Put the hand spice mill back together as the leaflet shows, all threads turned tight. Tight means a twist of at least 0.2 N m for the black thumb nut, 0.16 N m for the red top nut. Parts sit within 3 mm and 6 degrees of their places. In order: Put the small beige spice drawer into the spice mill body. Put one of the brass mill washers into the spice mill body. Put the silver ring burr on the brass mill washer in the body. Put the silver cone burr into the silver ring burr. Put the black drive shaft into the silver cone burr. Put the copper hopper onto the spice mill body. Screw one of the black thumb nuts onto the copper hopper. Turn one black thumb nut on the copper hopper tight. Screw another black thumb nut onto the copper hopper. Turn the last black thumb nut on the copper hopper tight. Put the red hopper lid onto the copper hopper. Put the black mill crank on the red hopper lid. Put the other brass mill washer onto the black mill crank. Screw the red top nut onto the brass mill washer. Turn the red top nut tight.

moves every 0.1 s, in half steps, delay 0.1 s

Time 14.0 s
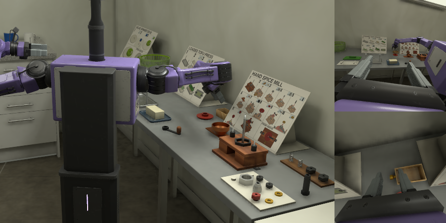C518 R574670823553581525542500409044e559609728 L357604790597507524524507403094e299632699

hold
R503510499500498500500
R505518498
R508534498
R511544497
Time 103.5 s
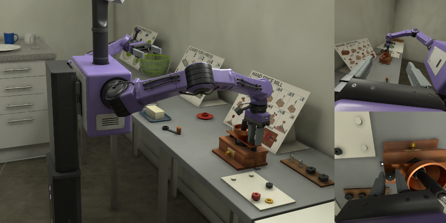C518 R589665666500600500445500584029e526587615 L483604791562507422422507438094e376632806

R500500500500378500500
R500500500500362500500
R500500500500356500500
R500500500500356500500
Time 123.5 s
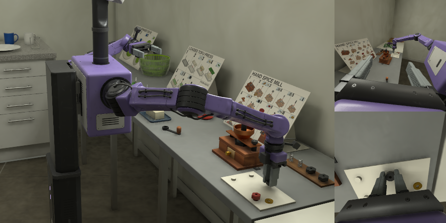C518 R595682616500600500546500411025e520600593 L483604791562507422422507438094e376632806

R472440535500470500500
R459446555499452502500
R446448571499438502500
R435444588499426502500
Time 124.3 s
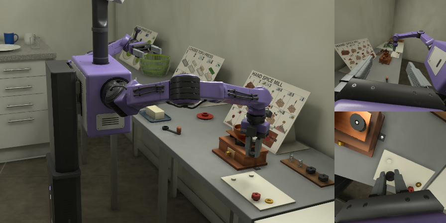C518 R580663637501600500589499454025e514590589 L483604791562507422422507438094e376632806

R421434605499410502500
R425438607499410502500
R429440607499408502500
R439448610501408503500
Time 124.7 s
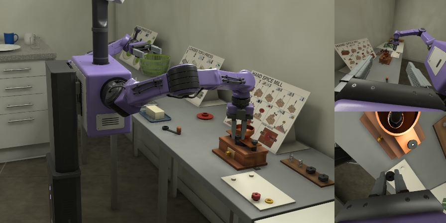C518 R567652656501600499600499507025e513581593 L483604791562507422422507438094e376632806

R450454612502408501500
R467464618502410501500
R485478621502410501500
R512496622502416501500
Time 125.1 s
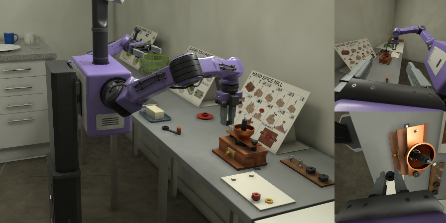C518 R560646671501600499587500548025e515577600 L483604791562507422422507438094e376632806

R538512620502420501500
R558526612502430501500
R567534604500438500500
R562540587501448498500
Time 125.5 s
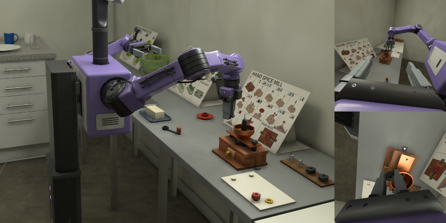C518 R567648691499600499556501583025e523577622 L483604791563507422422507438094e376632806

R553542571501460498500
R536544546503472499500
R522544527503484499500
R512538511
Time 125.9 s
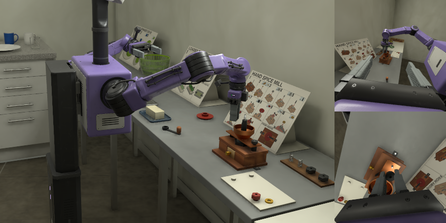C518 R574655700499600499540501592025e527583633 L483604791563507422422507438094e376632806

R507528504
hold
hold
hold
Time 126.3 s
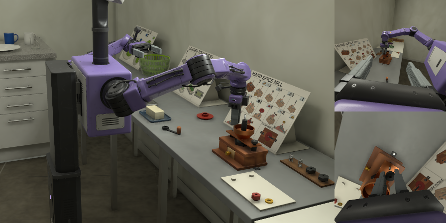C518 R574658701500600500539500592025e528585633 L483604791562507422422507438094e376632806

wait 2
R498502499
R496506500
R492510502
R492512502
R492512502
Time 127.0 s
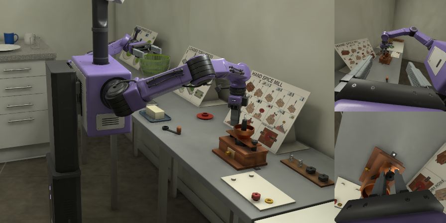C518 R574659701500600500539500592025e528585633 L483604791562507422422507438094e376632806

R494514503
R495514502
R497516501
R498514499
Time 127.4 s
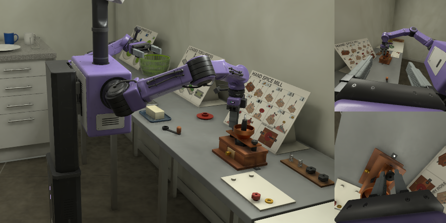C518 R573661701500600500539500592025e528586633 L483604791562507422422507438094e376632806

R500516500
R500514500
R500514500
R500510500
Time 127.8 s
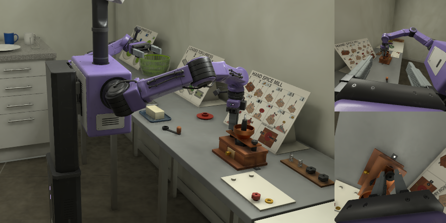C518 R573664702500600500539500592025e529587633 L483604791562507422422507438094e376632806

hold
hold
hold
R502504501500546500500
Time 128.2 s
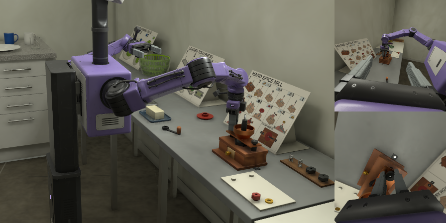C518 R573664701500600500539500592025e529587633 L483604791562507422422507438094e376632806

R502504501500594500500
R502504501500634500500
R502504501501650498500
R502504501500654500500e497494505
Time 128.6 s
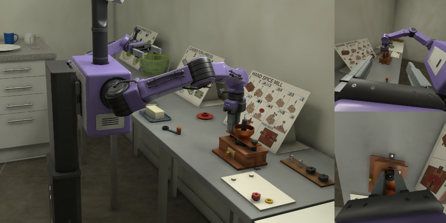C518 R573664702500600500576500565025e529587634 L483604791562507422422507438094e376632806

R502504501500656500500
R502504501500656500500
R501504498500656500500
R501504498500656500500
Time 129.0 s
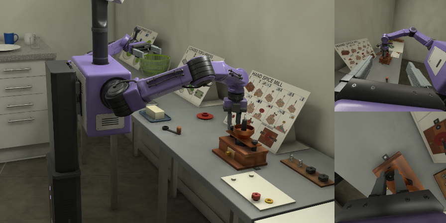C518 R573664702500600500599500487025e529586634 L483604791562507422422507438094e376632806

R501504498500656500500
R501504498500656500500e496490507
R500504500500656500500
R500504500500656500500
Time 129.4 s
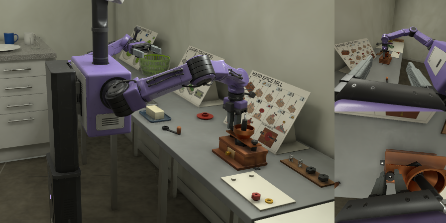C518 R573664702500600500557500418025e528585635 L483604791562507422422507438094e376632806

R500504500500656500500
R498504499500656500500
R498504499500654500500
R498504499500656500500
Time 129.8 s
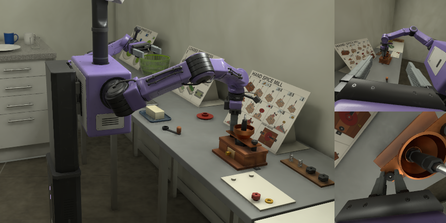C518 R573665701500600500467500406025e527583636 L483604791562507422422507438094e376632806

R498504499500656500500
R498504499500656500500e493488510
R499504502500656500500
R499504502500656500500
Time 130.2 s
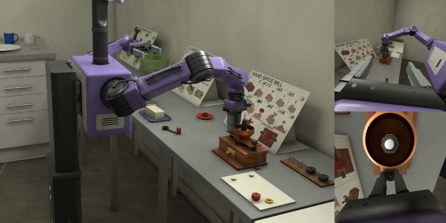C518 R573665701500600500412500452024e527583636 L483604791562507422422507438094e376632806

R499504502500656500500
R499504502501656498500
R499504502501648498500
R499504502501608498500
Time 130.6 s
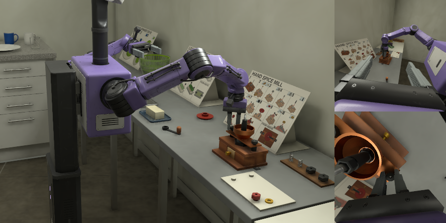C518 R573665701500600500406500533024e526581638 L483604791562507422422507438094e376632806

R499504502500564500500
hold
hold
hold
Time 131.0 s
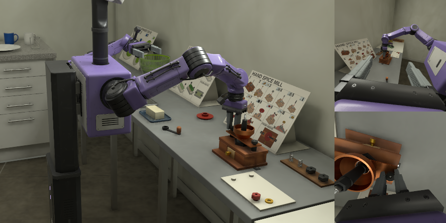C518 R573665701500600500424500565024e525580639 L483604791562507422422507438094e376632806

hold
R500500500500500500500
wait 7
R500500500500500500510
R500500500500500500505
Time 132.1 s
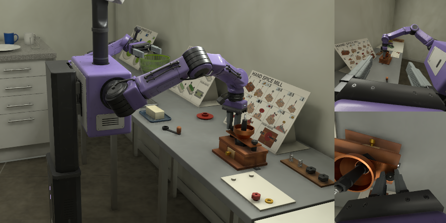C518 R573665701500600500424500565024e525580639 L483604791562507422422507438094e376632806

hold
hold
R500500500500490500500
R500502500500450500500
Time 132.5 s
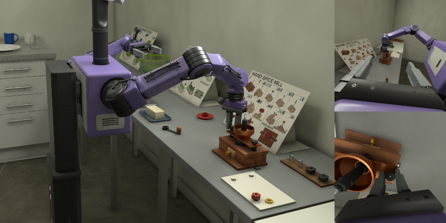C518 R573665701500600500424500565029e525580639 L483604791562507422422507438094e376632806

R502502501500408500500
R502502501500374500500
R502502501500358500500
R500502500500352500500
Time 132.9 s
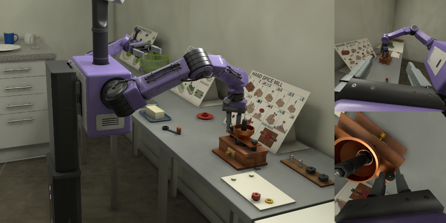C518 R573665701500600500403500524029e526581638 L483604791562507422422507438094e376632806

R500500500499352502500
R500500500500352500500
R500500500500352500500
R498500499500352500500
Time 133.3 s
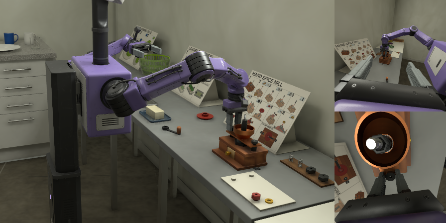C518 R573665701500600500415500447029e527583636 L483604791562507422422507438094e376632806

R498500499500352500500
R500500500500352500500
R500500500500350500500e501502498
R500500500500350500500
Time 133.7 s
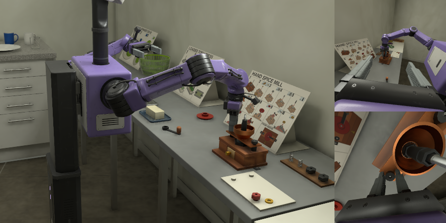C518 R573665701500600500479500402029e528585635 L483604791562507422422507438094e376632806

R500500500500352500500
R500500500500352500500
R501500498500352500500
R501500498500352500500
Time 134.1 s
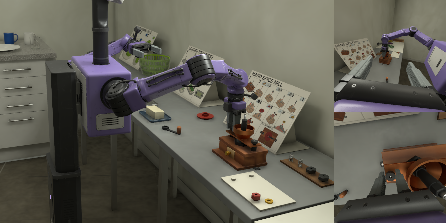C518 R573665701500600500556500417029e528585635 L483604791562507422422507438094e376632806

R500500500500352500500
R500500500500352500500
R500500500500350500500
R500500500500350500500
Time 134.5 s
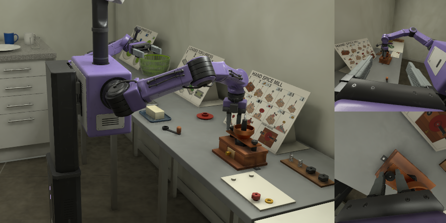C518 R573665701500600500599500483029e529586634 L483604791562507422422507438094e376632806

R500500500500352500500
R500500500500352500500
R500500500500352500500
R500500500500352500500
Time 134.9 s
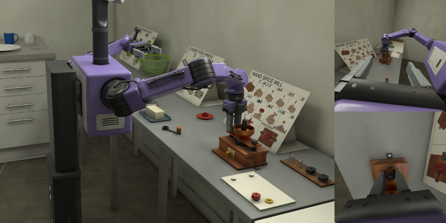C518 R573665701500600500580500560029e529587633 L483604791562507422422507438094e376632806

R500498500500362500500
R500500500500400500500
hold
hold
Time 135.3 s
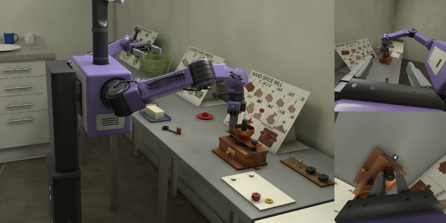C518 R573665702500600500524500597029e529588633 L483604791562507422422507438094e376632806

R501500498500494500491
hold
hold
R500500500499500502493
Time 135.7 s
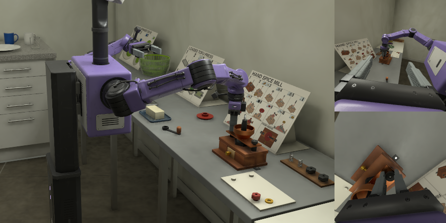C518 R573665701500600500518500598025e529588633 L483604791562507422422507438094e376632806

R500500500500512500500
R500500500500550500500e497492505
R500500500500594500500
R500500500500628500500
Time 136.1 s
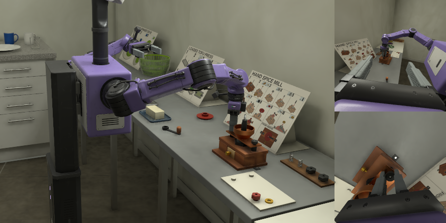C518 R573665701500600500530500595024e529588633 L483604791562507422422507438094e376632806

R500500500500642500500
R500500500500648500500
R500500500500648500500
R500500500500650500500
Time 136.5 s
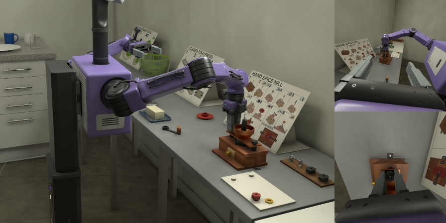C518 R573665701500600500587500549024e529587633 L483604791562507422422507438094e376632806

R500500500500650500500
R500500500500650500500e495492504
R500500500500650500500
R500500500500650500500
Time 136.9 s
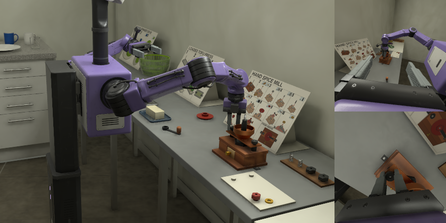C518 R573665701500600500595500470024e529587634 L483604791562507422422507438094e376632806

R500500500500650500500
R500500500500650500500
R500500500500650500500
R500500500500650500500
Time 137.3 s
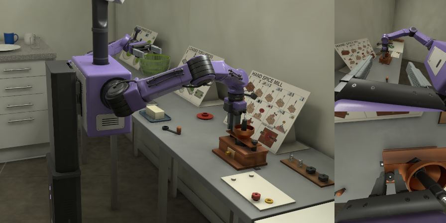C518 R573665701500600500544500410024e528586635 L483604791562507422422507438094e376632806

R500500500501650498500e494488506
R500500500501648498500
R500500500501648498500
R500500500500648500500
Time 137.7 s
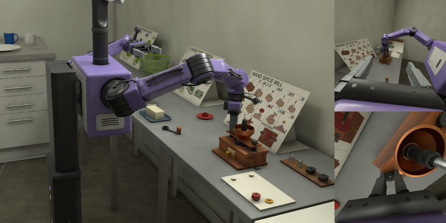C518 R573665701500600500456500410024e528584636 L483604791562507422422507438094e376632806

R500500500500650500500
R500500500501650498500
R500500500501650498500
R500500500501650498500e494486508
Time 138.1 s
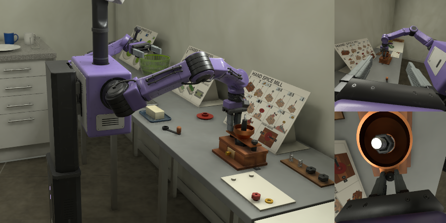C518 R573665701500600500408500460024e527583637 L483604791562507422422507438094e376632806

R500500500500650500500
R500500500500650500500
R500500500500640500500
R500500500500600500500
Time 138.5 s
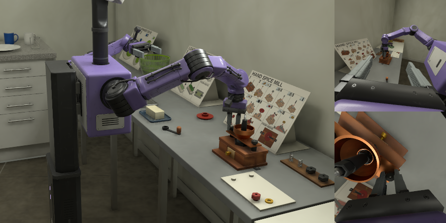C518 R573665701500600500408500539024e526581638 L483604791562507422422507438094e376632806

R500500500500556500500
hold
hold
hold
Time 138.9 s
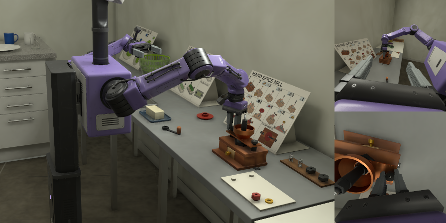C518 R573665701500600500426500568024e526581639 L483604791562507422422507438094e376632806

R500500500500500500510
R500500500500500500505
hold
hold
